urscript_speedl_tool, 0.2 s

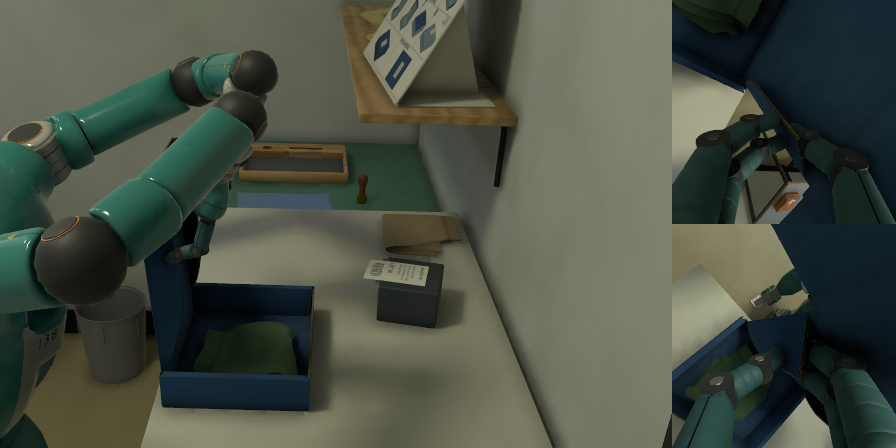R -222 515 968, -45 89 6, -74 -41 53, 0, tips 0 -8 145, 12 10 148, -12 5 147. L -224 513 1169, -45 89 -6, -75 -42 -51, 0, tips 0 10 147, 12 -12 147, -12 -4 145. Base. Camera 765, 2 43 90, 100 -4 0

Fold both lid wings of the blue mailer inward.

speedl(in_tool([0.000, 0.000, 0.000, 0.01, -0.01, -0.01]), a=5) # right
rq_move(255) # right
set_thumb([0.000, 0.000, 0.000]) # right
set_index([0.000, 0.006, 0.000]) # right
set_middle([0.000, 0.000, 0.000]) # right
speedl(in_tool([0.000, 0.000, 0.000, 0.02, 0.00, 0.02]), a=5) # left
rq_move(255) # left
set_thumb([0.000, 0.000, 0.000]) # left
set_index([0.000, 0.000, 0.000]) # left
set_middle([0.000, 0.000, 0.000]) # left
set_base([0.000, 0.000, 0.00])
